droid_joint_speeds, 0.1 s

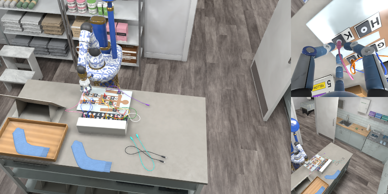R joints -6 14 -9 128 4 39 -33, 406 -11 73, 0 1 -100, 89 45 0, 24, tips 0 -20 146, 18 10 147, -18 10 146. Torso joints 526. Base. Camera 1869 645 1796, -64 -6 -76, -11 99 1

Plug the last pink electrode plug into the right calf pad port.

[-0.09, 0.03, -0.03, 0.01, -0.13, 0.04, 0.17, 0.89, 0.000, 0.020, 0.000, -0.010, -0.010, 0.000, 0.020, -0.010, 0.000, 0.000, 0.000, 0.000, 0.00]
